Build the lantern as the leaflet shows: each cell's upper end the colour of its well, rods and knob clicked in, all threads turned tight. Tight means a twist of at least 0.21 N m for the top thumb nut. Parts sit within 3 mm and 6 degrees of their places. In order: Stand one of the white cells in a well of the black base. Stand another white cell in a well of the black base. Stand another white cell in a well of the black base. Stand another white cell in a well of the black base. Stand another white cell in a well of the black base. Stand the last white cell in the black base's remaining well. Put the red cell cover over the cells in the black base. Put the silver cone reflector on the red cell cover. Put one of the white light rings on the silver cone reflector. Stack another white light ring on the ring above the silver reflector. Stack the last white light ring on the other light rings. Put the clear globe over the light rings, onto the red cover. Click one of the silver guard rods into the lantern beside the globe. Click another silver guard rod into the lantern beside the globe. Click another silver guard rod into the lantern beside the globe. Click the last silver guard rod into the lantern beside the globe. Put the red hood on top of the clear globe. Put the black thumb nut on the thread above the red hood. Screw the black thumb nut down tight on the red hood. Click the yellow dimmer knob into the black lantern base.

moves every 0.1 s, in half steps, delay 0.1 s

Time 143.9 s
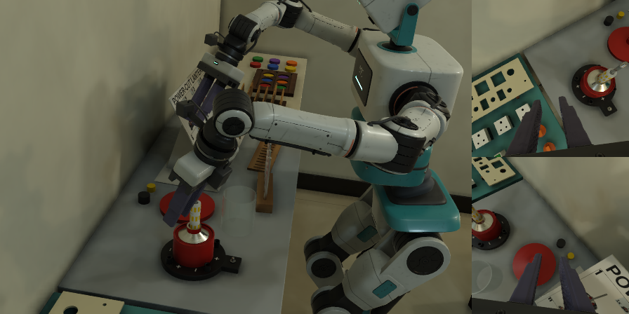C528 R484644567457585468441500581030e544589657 L485644462466592521551500586030e580599463

hold
hold
R508500523 L510506524498500499540
R517500548 L523512549497500496540
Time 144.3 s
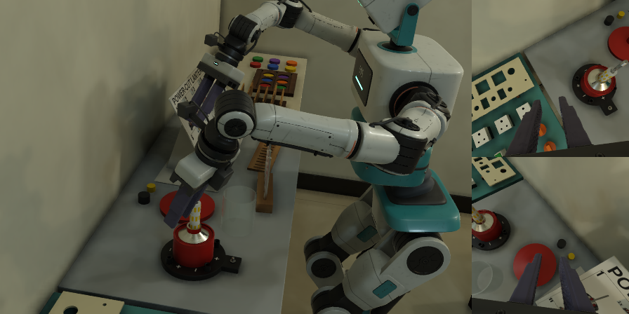C528 R484644566457585468441500581030e544589656 L486644461466592521551500586030e581599462

R524498577 L534514574497502496540
R530498594 L541518591497502494540
R533500601 L543522599497502494540
R534500604 L544524602497502494523
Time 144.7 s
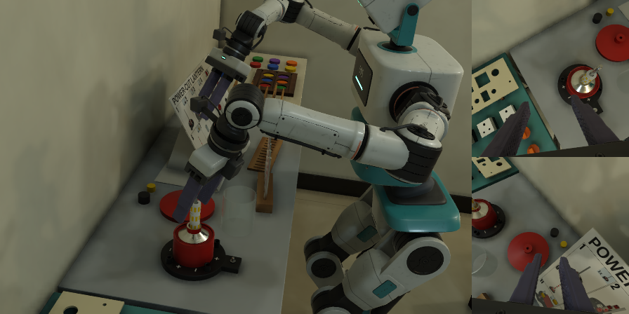C528 R489644582457584468441500581030e547589672 L493647476469593519552500586078e587601459

R536500604 L546526603497504494500
R536500604e554506592 L543526604498504495500e500496500
R536500604e561508589 L541528603502506497500e499494502
R534500604e565516584 L541530603503506499500
